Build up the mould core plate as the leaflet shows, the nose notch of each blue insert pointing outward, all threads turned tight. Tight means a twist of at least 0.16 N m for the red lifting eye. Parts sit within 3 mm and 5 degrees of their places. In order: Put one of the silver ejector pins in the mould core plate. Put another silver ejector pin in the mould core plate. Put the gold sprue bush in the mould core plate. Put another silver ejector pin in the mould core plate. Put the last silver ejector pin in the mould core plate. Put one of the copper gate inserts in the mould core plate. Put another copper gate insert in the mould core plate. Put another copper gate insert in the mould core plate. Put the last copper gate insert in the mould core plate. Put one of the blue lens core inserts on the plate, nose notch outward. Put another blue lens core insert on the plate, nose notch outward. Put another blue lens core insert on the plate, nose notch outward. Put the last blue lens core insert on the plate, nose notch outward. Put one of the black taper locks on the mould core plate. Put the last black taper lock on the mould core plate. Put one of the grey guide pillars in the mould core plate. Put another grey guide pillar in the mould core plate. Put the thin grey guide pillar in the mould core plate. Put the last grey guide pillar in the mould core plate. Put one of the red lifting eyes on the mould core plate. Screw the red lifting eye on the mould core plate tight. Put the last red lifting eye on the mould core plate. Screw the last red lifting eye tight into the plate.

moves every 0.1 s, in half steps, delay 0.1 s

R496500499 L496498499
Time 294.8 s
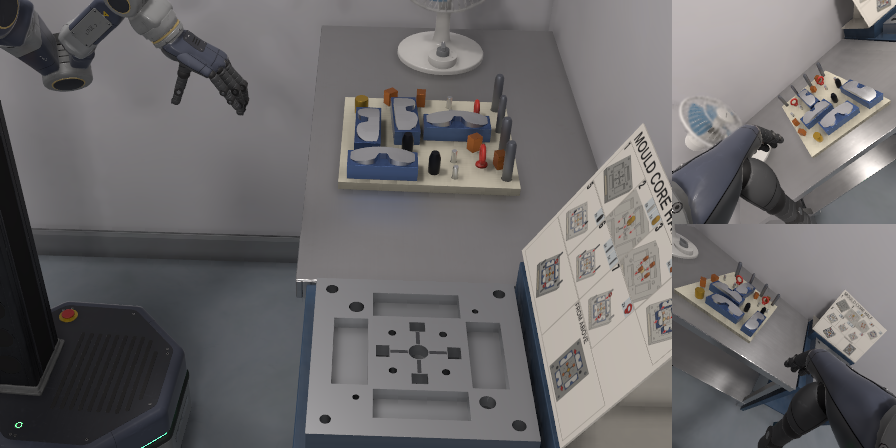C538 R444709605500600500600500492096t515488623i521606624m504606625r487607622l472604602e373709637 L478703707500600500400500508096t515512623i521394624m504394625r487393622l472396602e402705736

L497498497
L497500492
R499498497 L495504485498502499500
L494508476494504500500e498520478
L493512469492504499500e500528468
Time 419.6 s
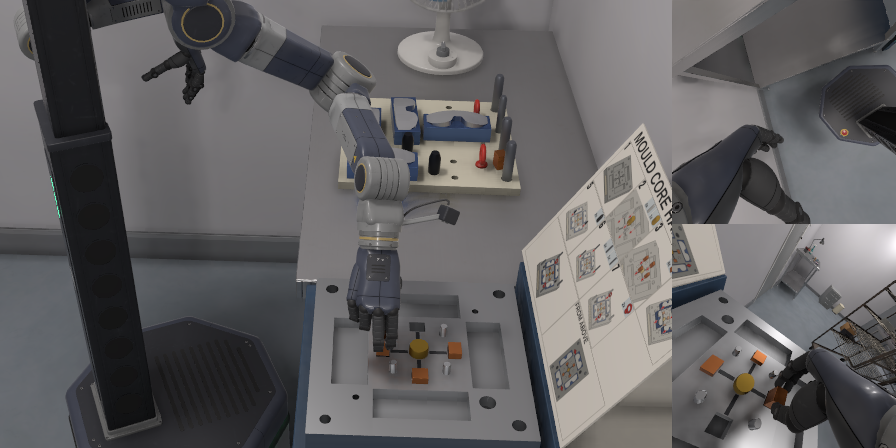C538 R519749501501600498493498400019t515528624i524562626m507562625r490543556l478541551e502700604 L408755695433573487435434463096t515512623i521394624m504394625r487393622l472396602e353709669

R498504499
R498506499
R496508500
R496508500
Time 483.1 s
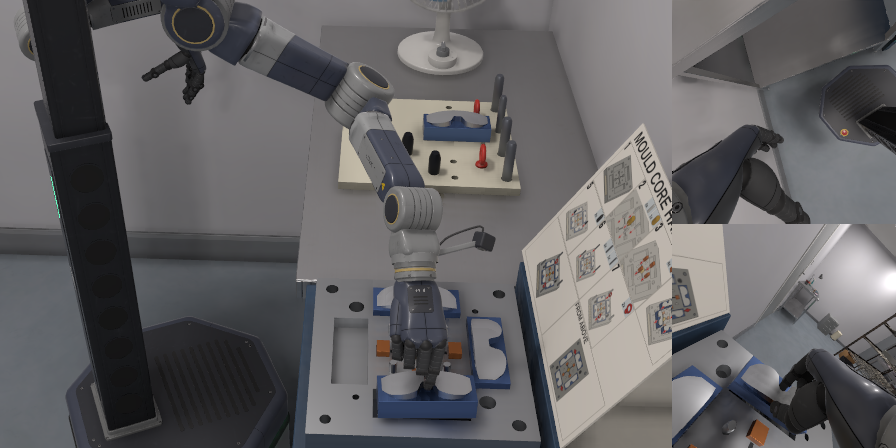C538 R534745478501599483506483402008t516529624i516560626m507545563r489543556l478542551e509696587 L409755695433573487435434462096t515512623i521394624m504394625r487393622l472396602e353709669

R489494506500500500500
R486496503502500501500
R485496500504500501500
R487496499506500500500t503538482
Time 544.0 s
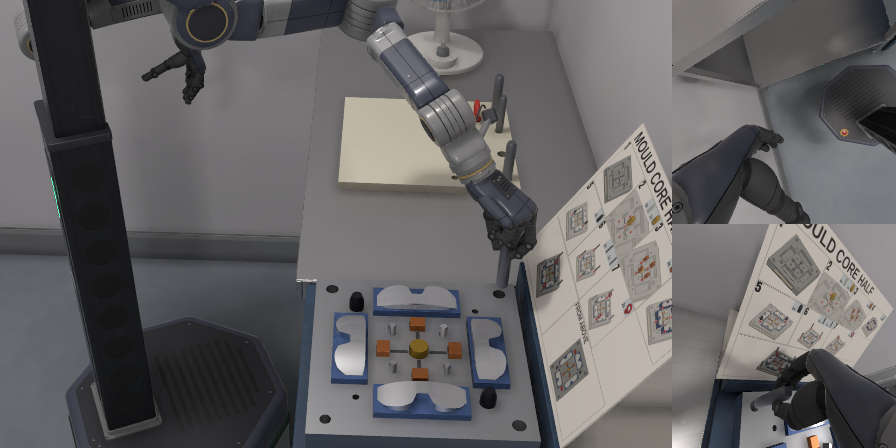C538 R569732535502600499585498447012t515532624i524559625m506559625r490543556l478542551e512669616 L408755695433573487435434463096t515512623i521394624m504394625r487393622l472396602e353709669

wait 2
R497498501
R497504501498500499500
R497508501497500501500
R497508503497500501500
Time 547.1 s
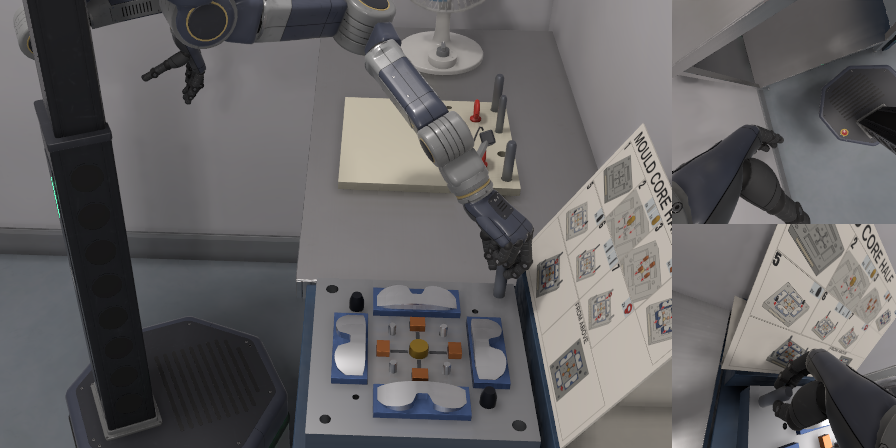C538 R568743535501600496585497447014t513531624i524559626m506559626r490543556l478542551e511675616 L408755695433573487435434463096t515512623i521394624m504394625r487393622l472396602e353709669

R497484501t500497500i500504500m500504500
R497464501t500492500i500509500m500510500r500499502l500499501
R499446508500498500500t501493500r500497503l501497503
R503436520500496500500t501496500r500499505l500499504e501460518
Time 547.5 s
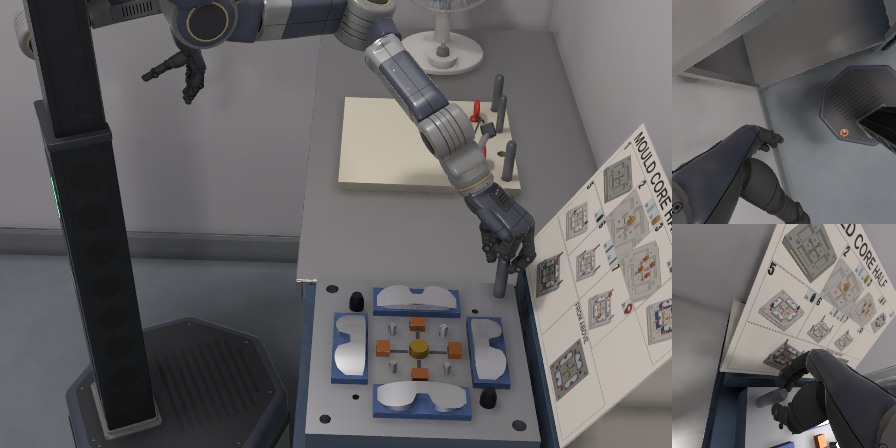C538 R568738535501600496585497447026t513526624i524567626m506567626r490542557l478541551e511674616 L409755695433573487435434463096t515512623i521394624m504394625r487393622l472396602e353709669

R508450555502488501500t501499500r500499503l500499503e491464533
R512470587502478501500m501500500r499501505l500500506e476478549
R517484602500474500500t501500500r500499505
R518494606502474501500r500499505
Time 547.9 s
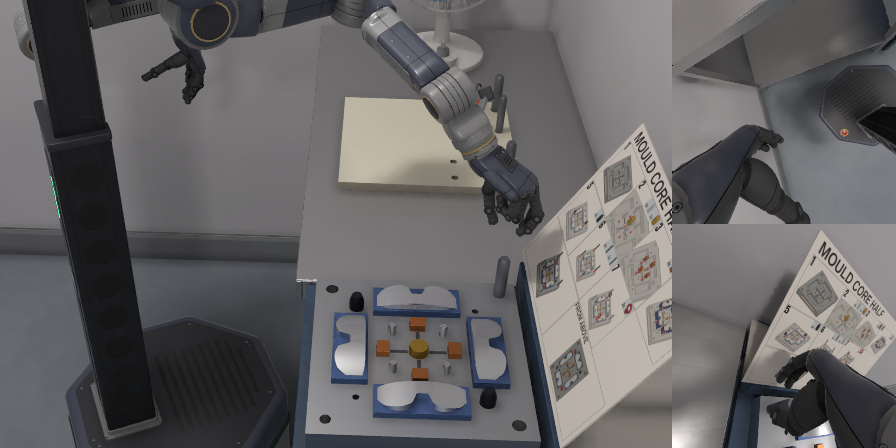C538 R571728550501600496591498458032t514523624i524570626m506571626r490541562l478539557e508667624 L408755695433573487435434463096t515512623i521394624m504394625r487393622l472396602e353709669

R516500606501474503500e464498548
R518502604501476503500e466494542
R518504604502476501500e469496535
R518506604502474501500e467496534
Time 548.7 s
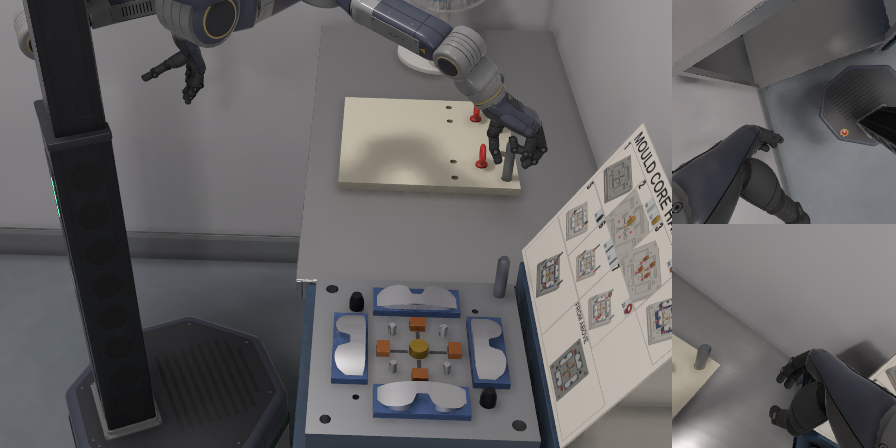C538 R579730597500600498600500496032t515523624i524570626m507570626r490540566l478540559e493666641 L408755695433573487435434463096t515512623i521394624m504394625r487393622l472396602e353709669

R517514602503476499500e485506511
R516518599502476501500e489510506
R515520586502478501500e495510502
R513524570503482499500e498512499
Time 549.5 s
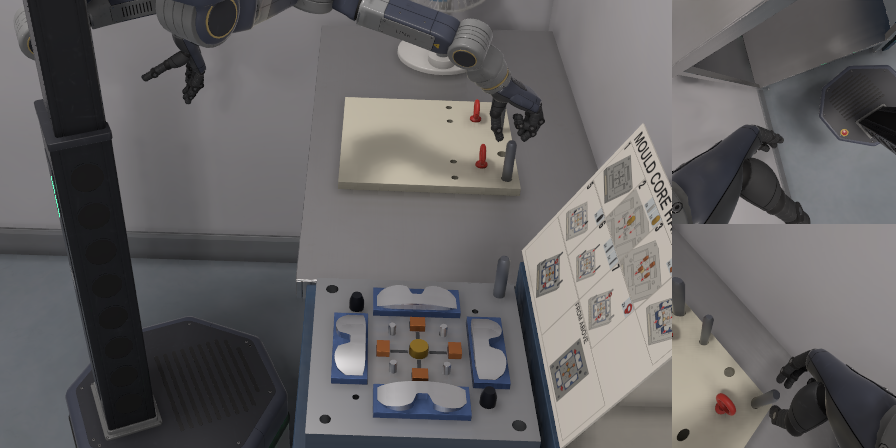C538 R585740629499600500597501523032t515523624i524570626m507570626r490540566l478540559e489670644 L408755695433573487435434463096t515512623i521394624m504394625r487393622l472396602e353709669

R499498497501500498500
hold
R498500499
hold
hold
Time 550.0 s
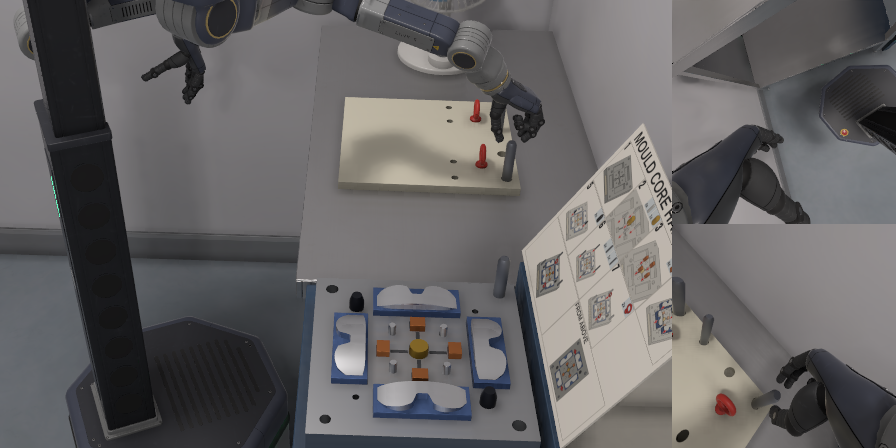C538 R585740629500600500597500523032t515523624i524570626m507570626r490540566l478540559e489671644 L408755695433573487435434463096t515512623i521394624m504394625r487393622l472396602e353709669

hold
hold
R499500497
hold
R499498497
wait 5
R501508498
R501516496
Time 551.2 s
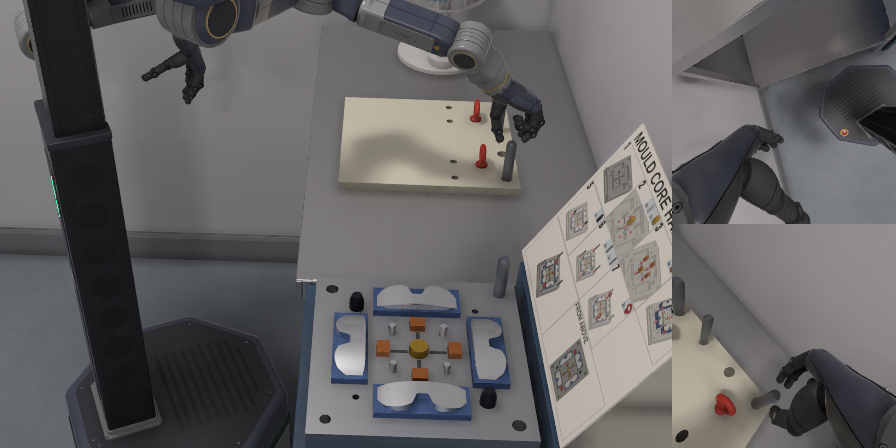C538 R585740629500600500597500523032t515523624i524570626m507570626r490540566l478540559e489671643 L408755695433573487435434463096t515512623i521394624m504394625r487393622l472396602e353709669

R501526496
R499530497
R498528499
R498520499
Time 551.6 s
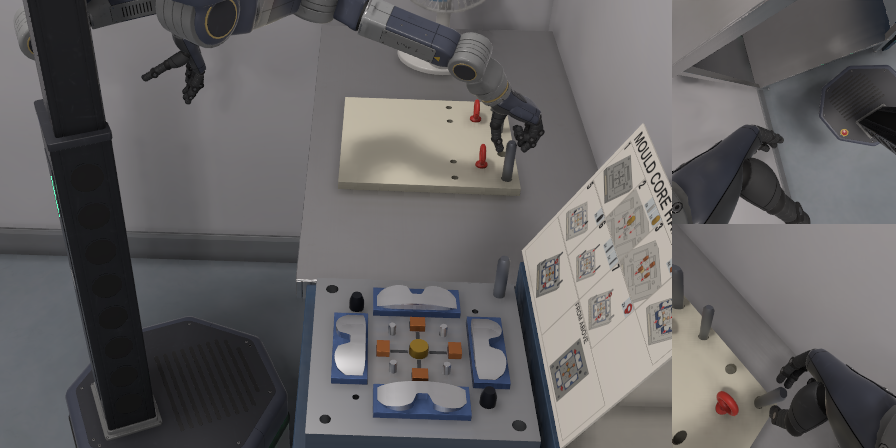C538 R586746629500600500597500523032t515523624i524570626m507570626r490540566l478540559e490674642 L408755695433573487435434463096t515512623i521394624m504394625r487393622l472396602e353709669

R498510499
hold
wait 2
Rt500504501i500494500m500494500
hold
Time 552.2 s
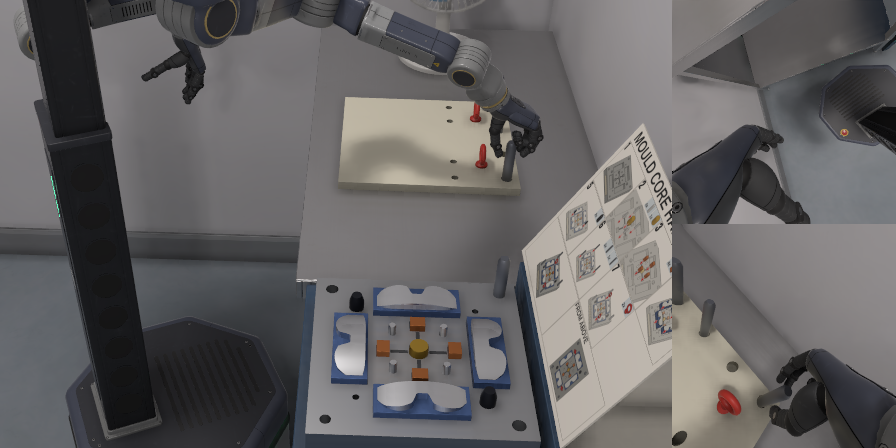C538 R586749629500600500597500523032t515523624i524570626m507570626r490540566l478540559e490676641 L408755695433573487435434463096t515512623i521394624m504394625r487393622l472396602e353709669

Rt500505500i500494500m500494500
Rt500506500i500494500m500494500
Rt500506500i500494500m500494500
Rt500505500i500493500m500494500
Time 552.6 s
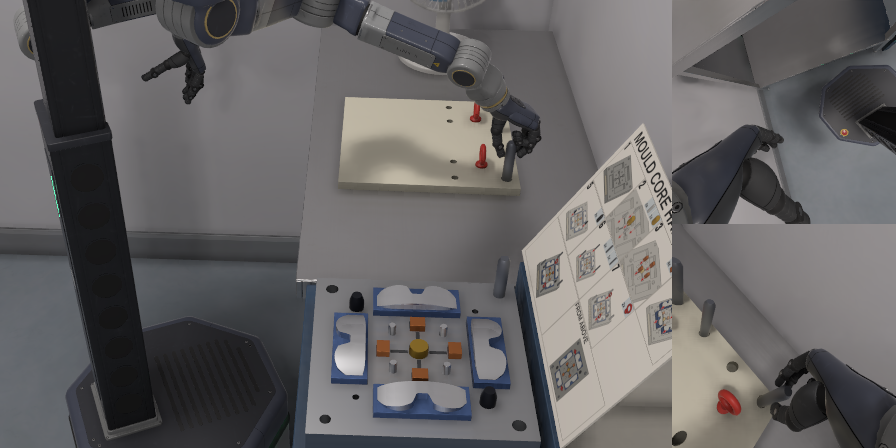C538 R586749629500600500597500523020t515529625i524563626m507563626r490540566l478540559e490676641 L408755695433573487435434463096t515512623i521394624m504394625r487393622l472396602e353709669

Rt500501499i500498499m500494499
Rt500507497i499496498m499497498
Rt501514496i498495498m499496498r500500497l501500498
Rt501517495i498494498m499496497
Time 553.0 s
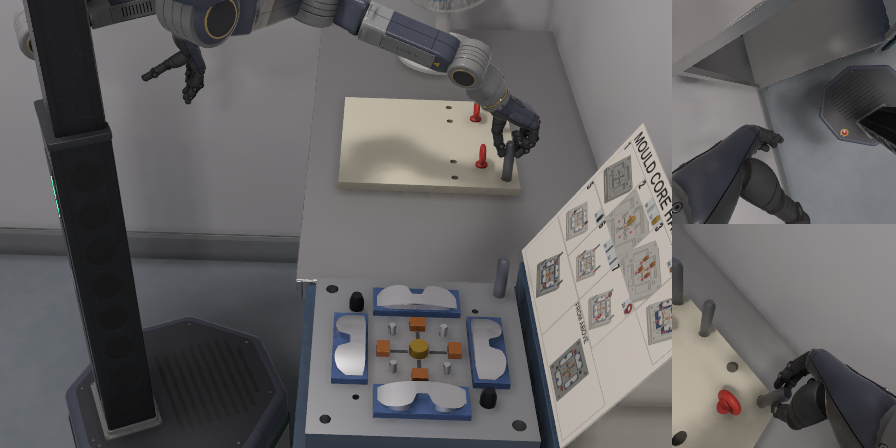C538 R586749629500600500597500523014t515530625i524559625m507558626r490540566l478540559e490676641 L408755695433573487435434463096t515512623i521394624m504394625r487393622l472396602e353709669

R498488499t501513497r500500497l501500497e504488501
R498474499r500500497
R497456490500502500500i499493498m500494498r500500497l500500498
R495442474500504500500t501513496i499492498r500500497l500500498
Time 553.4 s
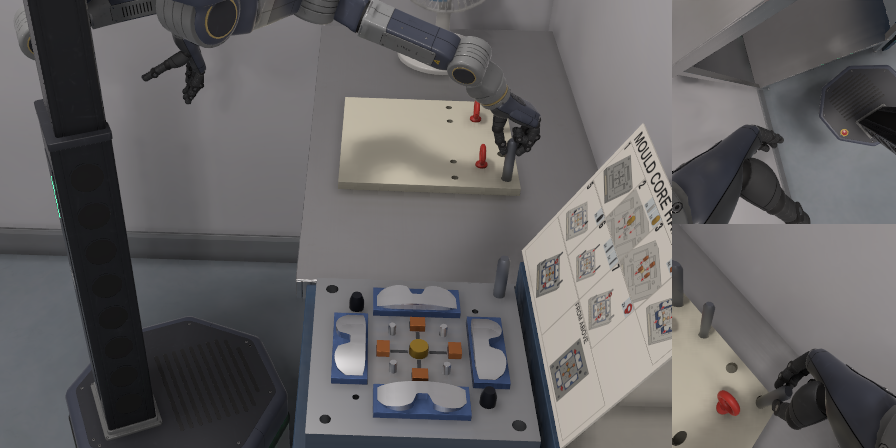C538 R586746629500600500597500523013t515532624i524560626m506560625r490540562l479540556e490674642 L408755695433573487435434463096t515512623i521394624m504394625r487393622l472396602e353709669

R492438449500510500500t502515495i499492497m500493497r500500497l500500498
R488444424500514500500t502516495i498491497m500492496l500501498e512472498
R486452406500516500500r500501497l500501498e516472493
R486458400500518500500l500501498e520476489
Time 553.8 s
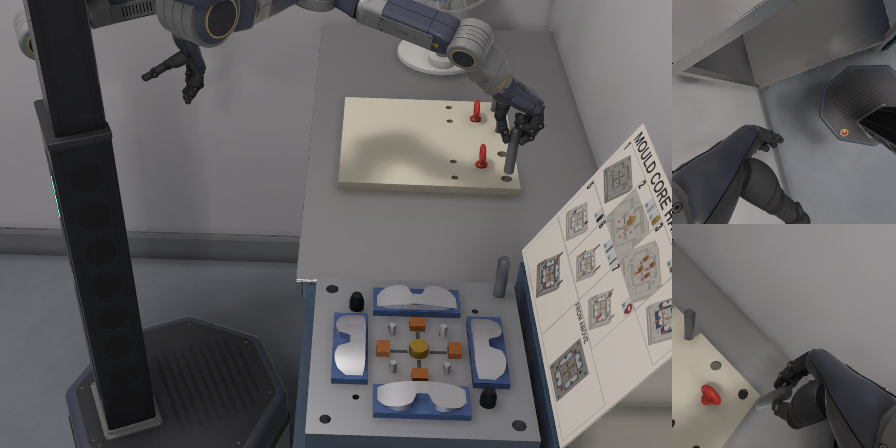C538 R584734618500600500599500516012t515533624i524559626m506559625r490540559l479540554e491668643 L408755695433573487435434463096t515512623i521394624m504394625r487393622l472396602e353709669

R487460398500518500500m500493497l500501498e527480481
R485464397500520500500r499501499e529484477
R485466397498520499500e529482475
R485468397498518499500e534482468
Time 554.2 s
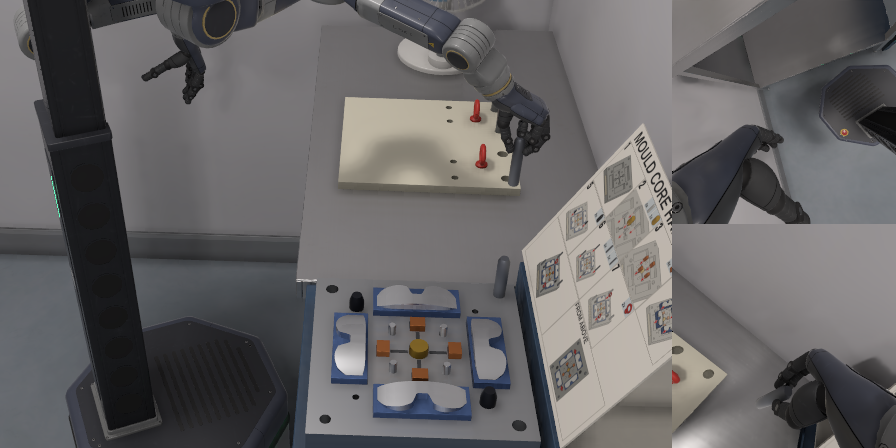C538 R582726596500600500600500501012t515533624i524560626m506559625r490541557l478541551e496664639 L408755695433573487435434463096t515512623i521394624m504394625r487393622l472396602e353709669

R483466396500518500500r500502499
R483466396500520500500
R485468397498520499500e538486455
R485468397498518499500e536482452
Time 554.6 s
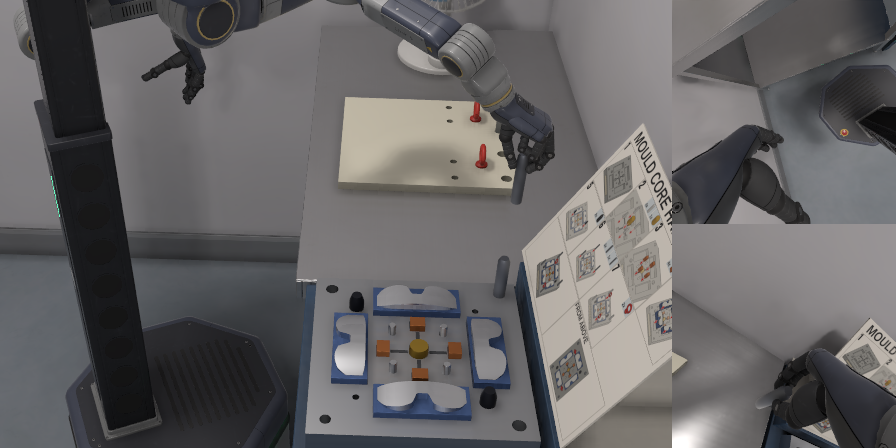C538 R579719573501600500599499487012t515533624i524560626m506559625r490543556l478542551e503661632 L408755695433573487435434463096t515512623i521394624m504394625r487393622l472396602e353709669

R485466397500518500500e537484446
R483468396500520500500e536486443
R483472396499520497500e532492442 Le502502501
R483472396499520497500e530492437
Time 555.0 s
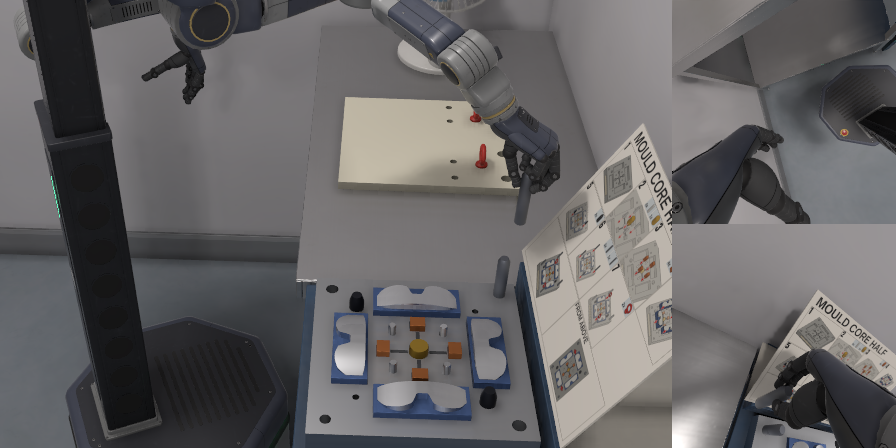C538 R576713550500600499596500472012t515533624i524560626m506559625r490543556l478542551e512657620 L408755695433573487435434463096t515512623i521394624m504394625r487393622l472396602e353710669

R485484397500520500500e529494432
R483504396500520500500e525504428
R483518396499518497500e520512428
R483524396498518499500e515518424 Le502498501
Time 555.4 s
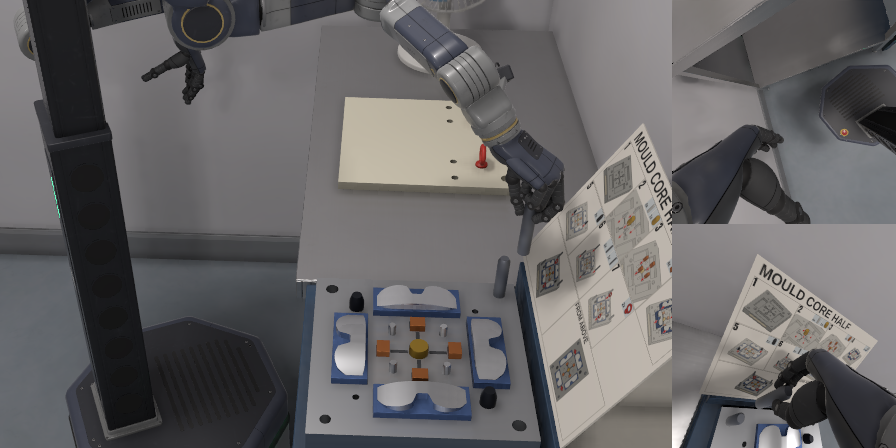C538 R573710526501600499591499458012t515533624i524560626m506559625r490543556l478542551e518656605 L408755695433573487435434463096t515512623i521394624m504394625r487393622l472396602e353709669

R485524399498520499500e512520423
R485522399499520497500e507520419
R483526398499520497500t500515495i499491497e502522415
R483524398499520497500e496520414
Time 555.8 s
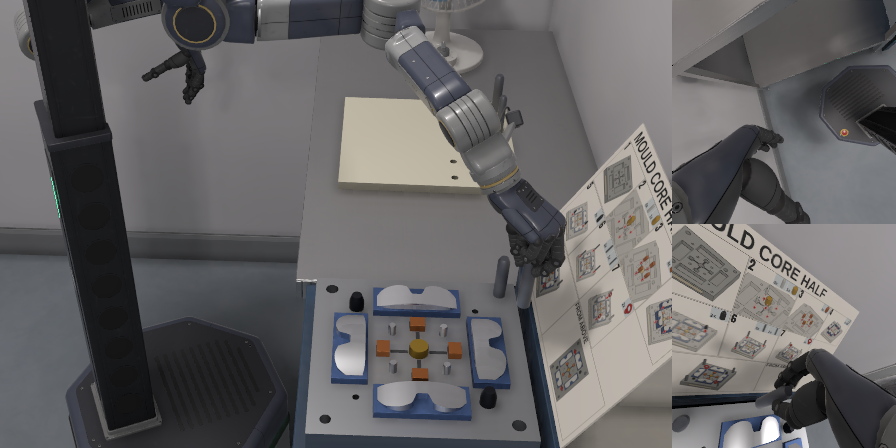C538 R571717503501600499584499445012t515533624i524560626m506559625r490543556l478542551e521660587 L409755695433573487435434463096t515512623i521394624m504394625r487393622l472396602e353709669

R484528401499518497500e490522412
R485532403498518499500e483522413
R486532412498518499500e478522420
R488530424499514497500e473520427
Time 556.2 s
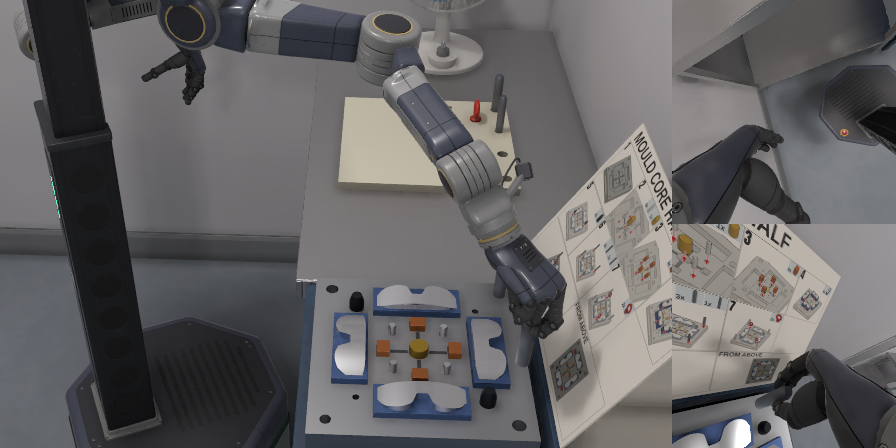C538 R568724480501600499575499434012t514533624i524559626m506559625r490543556l478542551e518665567 L408755695433573487435434463096t515512623i521394624m504394625r487393622l472396602e353709669

R490528444499510497500
R493526465498508499500t503515495
R496516483
R498504495
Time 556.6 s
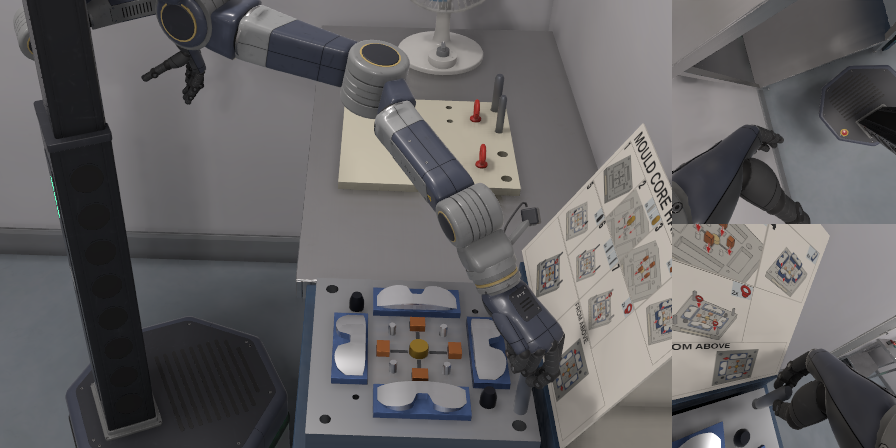C538 R566731466501600499569498427012t514533624i524559626m506560625r490543556l478542551e513669554 L408755695433573487435434462096t515512623i521394624m504394625r487393622l472396602e353709669

hold
hold
hold
hold
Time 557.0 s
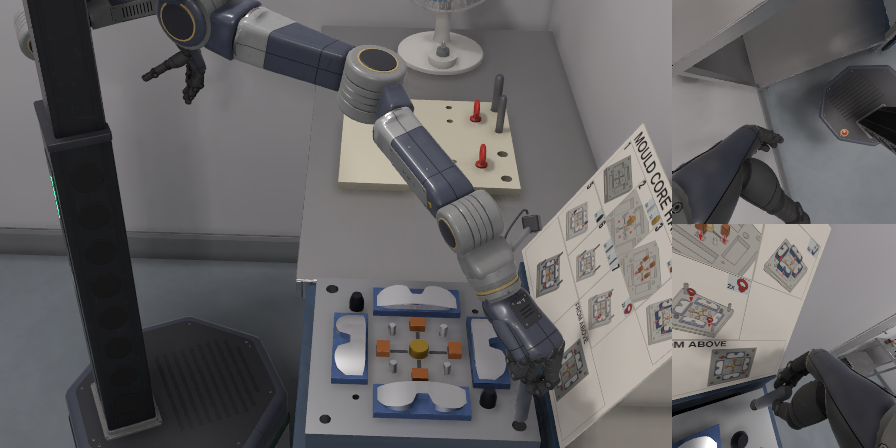C538 R566733466501600498568498427012t514533624i524559626m506559625r490543556l478542551e512670553 L409755695433573487435434463096t515512623i521394624m504394625r487393622l472396602e353709669

hold
R497494503
hold
R497494503
hold
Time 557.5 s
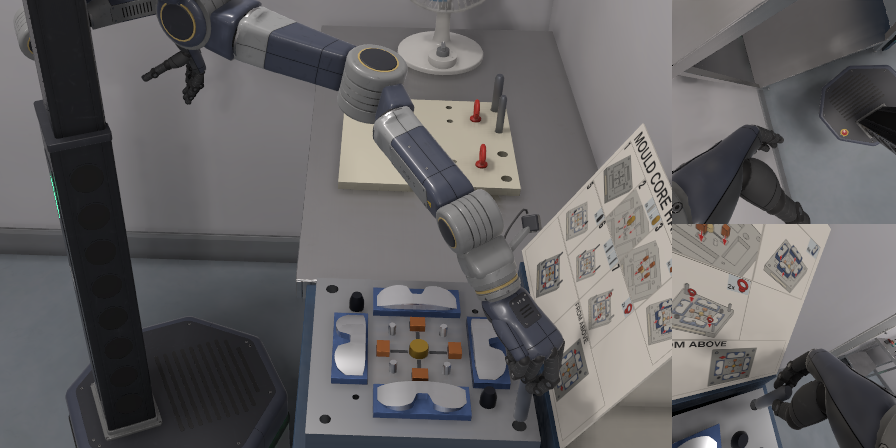C538 R566732466502600498568498427012t514533624i524559626m506559625r490543556l478542551e513670553 L409755695433573487435434463096t515512623i521394624m504394625r487393622l472396602e353709669

hold
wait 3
R497498501
R497502503
R497506503
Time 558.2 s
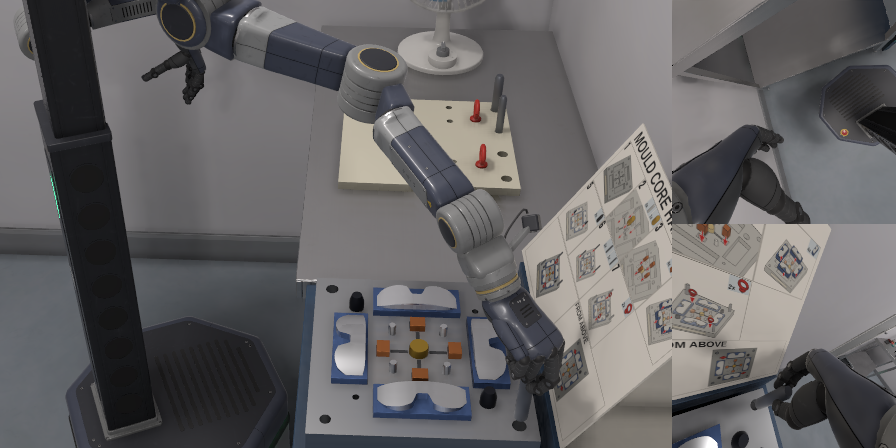C538 R566733466502600498568498427012t514533624i524559626m506559625r490543556l478542551e513670553 L408755695433573487435434463096t515512623i521394624m504394625r487393622l472396602e353709669

R499506502
R497506501498500499500
R497506501
R499506504
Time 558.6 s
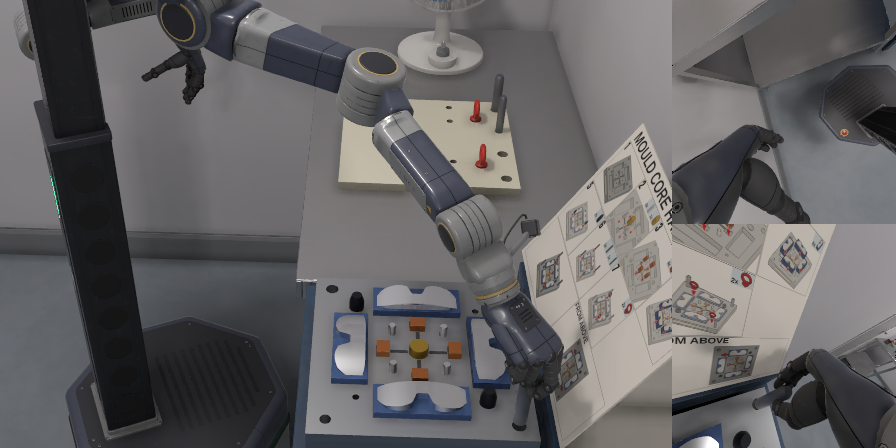C538 R566735466502600498568497427012t514533624i524559626m506559625r490543556l478542551e512671553 L409755695433573487435434463096t515512623i521394624m504394625r487393622l472396602e353709669

R497504501
R497504501t504515495
R497502501
R497502503
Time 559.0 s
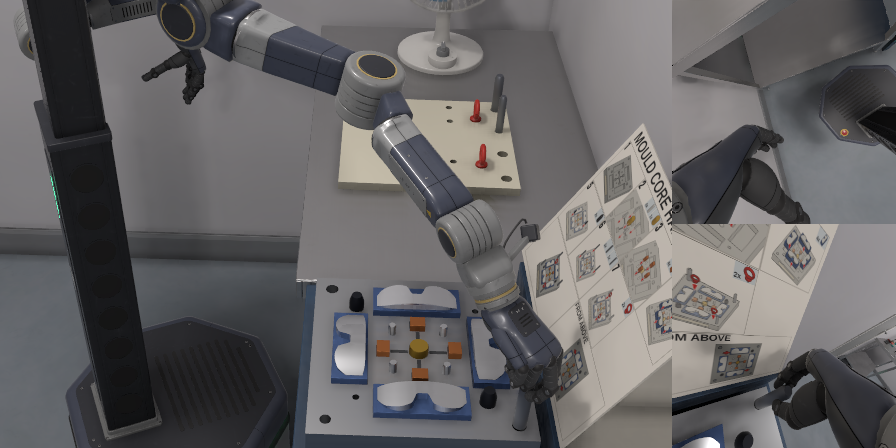C538 R566737466502600498568497427012t515533624i525559626m506559625r490543556l478542551e512673553 L409755695433573487435434463096t515512623i521394624m504394625r487393622l472396602e353709669

R497502503
R497502503
R497502501
R497504501
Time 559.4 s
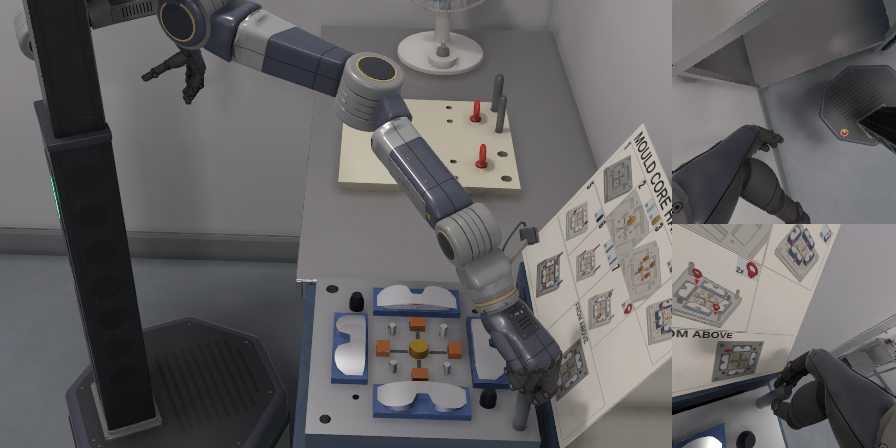C538 R566738466502600497568497427012t516532624i525559626m506559625r490543556l478542551e512673553 L409755695433573487435434463096t515512623i521394624m504394625r487393622l472396602e353709669

R497506501
R497508501t501515495i497491496
R497508501
R495506502
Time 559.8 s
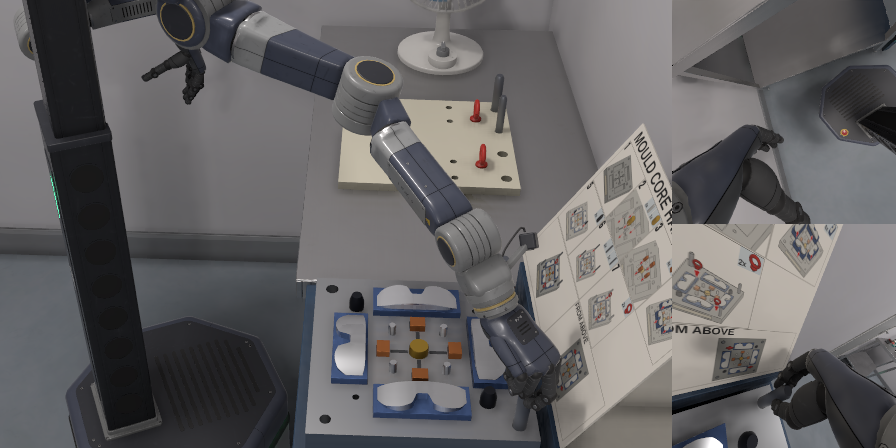C538 R567741466502600497568497427012t516532624i524559625m506559625r490543556l478542551e511675552 L408755695433573487435434463096t515512623i521394624m504394625r487393622l472396602e353709669

R495504502
R497504501
hold
hold
